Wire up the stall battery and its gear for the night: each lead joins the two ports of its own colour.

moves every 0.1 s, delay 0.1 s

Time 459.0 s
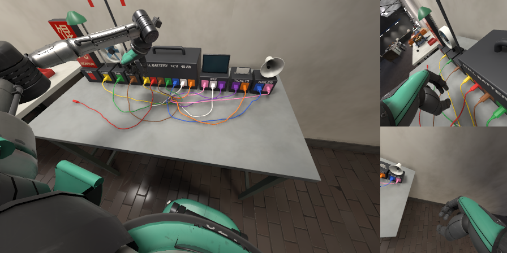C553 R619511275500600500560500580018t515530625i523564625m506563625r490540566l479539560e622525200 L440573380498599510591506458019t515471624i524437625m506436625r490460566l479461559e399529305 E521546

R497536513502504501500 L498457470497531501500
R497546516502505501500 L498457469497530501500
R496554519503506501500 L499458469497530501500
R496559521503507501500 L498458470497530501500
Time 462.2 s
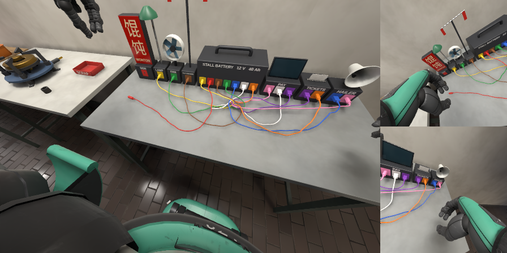C553 R614572296499600510577495564018t515530625i523564625m506563625r490540566l479539560e621533193 L438524344500600500490500400019t515471624i524437625m506436625r490460566l479461559e380527279 E521546

B488556515
B488555515
B489553515
B489550514
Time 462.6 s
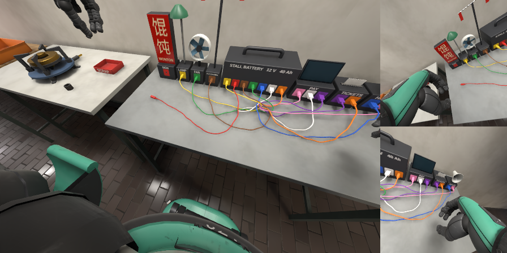C553 R614572296499600510577495564018t515530625i523564625m506563625r490540566l479539560e621533193 L438524344500600500490500400019t515471624i524437625m506436625r490460566l479461559e380527280 E521546

B490547513
B490543512
B491540511
B493535509
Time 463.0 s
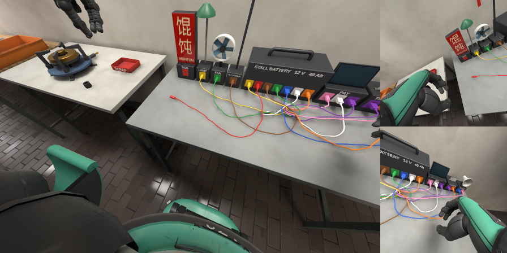C553 R614572296499600510577495564018t515530625i523564625m506563625r490540566l479539560e621533193 L438524344500600500490500400019t515471624i524437625m506436625r490460566l479461559e380527280 E521546

B494530508
B495524507
B496519505
B497514503
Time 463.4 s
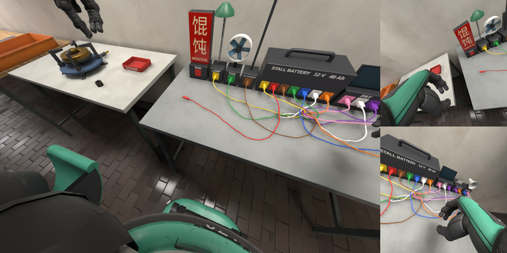C553 R614572296499600510577495564018t515530625i523564625m506563625r490540566l479539560e621533193 L438524344500600500490500400019t515471624i524437625m506436625r490460566l479461559e380527280 E521546

B498508502
B500504502
B502507502
B503515504
